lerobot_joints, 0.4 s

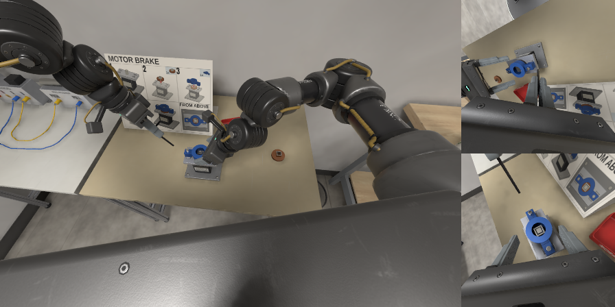R joints 79 16 -86 131 -70 -39 -46, 415 36 1003, 33 56 -76, 86 -51 0, 80. L joints 112 39 -107 120 -59 19 130, 453 165 1076, -6 -34 -94, 70 65 -28, 5. Torso joints 786. Base. Head -8 59. Camera 117 -7 1466, 51 -8 -86, -15 -99 0
{"right_j1.pos": 78.8, "right_j2.pos": 15.9, "right_j3.pos": -85.6, "right_j4.pos": 130.9, "right_j5.pos": -70.2, "right_j6.pos": -38.9, "right_j7.pos": -45.8, "right_grip.pos": 73, "left_j1.pos": 111.6, "left_j2.pos": 38.9, "left_j3.pos": -106.8, "left_j4.pos": 120.1, "left_j5.pos": -58.8, "left_j6.pos": 18.7, "left_j7.pos": 130.3, "left_grip.pos": 4, "t1.pos": 786.4, "forward.pos": 0.0, "left.pos": 0.0, "turn_left.pos": 0.0, "pan.pos": -8.4, "tilt.pos": 59.0}

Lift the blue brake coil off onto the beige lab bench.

{"right_j1.pos": 75.4, "right_j2.pos": 13.7, "right_j3.pos": -86.7, "right_j4.pos": 125.2, "right_j5.pos": -67.2, "right_j6.pos": -41.3, "right_j7.pos": -51.2, "right_grip.pos": 73, "left_j1.pos": 106.8, "left_j2.pos": 53.5, "left_j3.pos": -106.6, "left_j4.pos": 114.5, "left_j5.pos": -51.7, "left_j6.pos": 28.5, "left_j7.pos": 110.4, "left_grip.pos": 0, "t1.pos": 786.7, "forward.pos": 0.0, "left.pos": 0.0, "turn_left.pos": 0.0, "pan.pos": -8.4, "tilt.pos": 59.0}
